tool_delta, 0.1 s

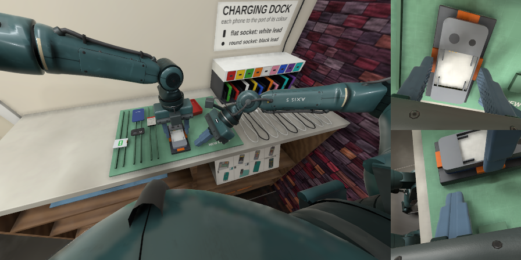R 11 371 282, -68 71 -18, -26 0 97, 0. L -66 349 312, 1 100 0, 96 -1 27, 59. Base. Head -15 47. Camera 394, 0 73 68, 100 0 0

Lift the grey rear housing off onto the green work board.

R485497511502496502501 L501500507500500500500 B500500500
